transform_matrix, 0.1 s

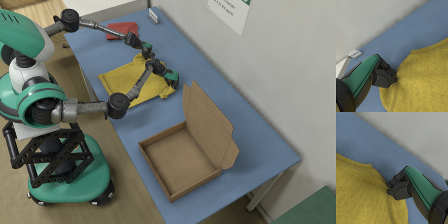R 718 -114 16, 3 0 -100, 97 -26 2, 0, tips 15 35 125, 22 49 125, 3 49 126, -13 47 122, -28 49 109. L 702 156 17, 2 0 -100, -95 -30 -2, 0, tips 14 -34 125, 20 -49 125, 4 -49 126, -13 -47 122, -28 -49 110. Base. Camera 133 -1047 1194, 31 52 -80, 86 -50 1
right matrix: 0.261 0.965 0.025 0.718 0.965 -0.261 0.002 -0.114 0.008 0.024 -1.000 0.016; gripper: 0.000; thumb: 0.015 0.035 0.125; index: 0.022 0.049 0.125; middle: 0.003 0.049 0.126; ring: -0.013 0.047 0.122; little: -0.028 0.049 0.109
left matrix: 0.303 -0.953 0.017 0.702 -0.953 -0.303 0.000 0.156 0.005 -0.016 -1.000 0.017; gripper: 0.000; thumb: 0.014 -0.034 0.125; index: 0.020 -0.049 0.125; middle: 0.004 -0.049 0.126; ring: -0.013 -0.047 0.122; little: -0.028 -0.049 0.110
base: 0.000 0.000 0.000

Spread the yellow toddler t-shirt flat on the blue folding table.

right matrix: 0.263 0.965 0.022 0.719 0.965 -0.263 -0.001 -0.115 0.005 0.021 -1.000 0.010; thumb: 0.016 0.048 0.121; index: 0.021 0.042 0.122; middle: 0.004 0.044 0.124; ring: -0.013 0.048 0.121
left matrix: 0.304 -0.952 0.014 0.703 -0.953 -0.304 0.002 0.157 0.002 -0.014 -1.000 0.011; thumb: 0.016 -0.050 0.121; index: 0.020 -0.044 0.123; middle: 0.004 -0.044 0.124; little: -0.028 -0.050 0.109
